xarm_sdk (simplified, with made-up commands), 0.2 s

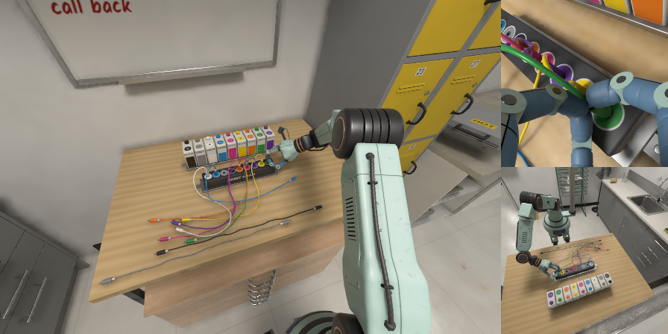R 626 -86 80, 40 70 -60, 16 -69 -70, 3, tips 0 -5 132, 15 2 132, -9 2 131. Base. Camera 46 185 647, 68 -23 -70, -32 -95 0
arm.set_servo_cartesian([626.1, -85.8, 80.2, -130.3, -22.9, -11.7])
arm.set_gripper_position(19)
arm.move_thumb(0.0, -4.9, 132.3)
arm.move_index(14.8, 1.9, 131.8)
arm.move_middle(-8.7, 2.2, 130.6)
base.move(0.0, 0.0, 0.0)

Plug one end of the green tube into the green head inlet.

arm.set_servo_cartesian([626.6, -89.2, 62.5, -130.5, -22.2, -11.8])
arm.set_gripper_position(72)
arm.move_thumb(0.0, 14.7, 115.5)
arm.move_index(-11.7, -6.7, 109.1)
arm.move_middle(12.2, -7.6, 109.6)
base.move(0.1, -0.1, 0.0)
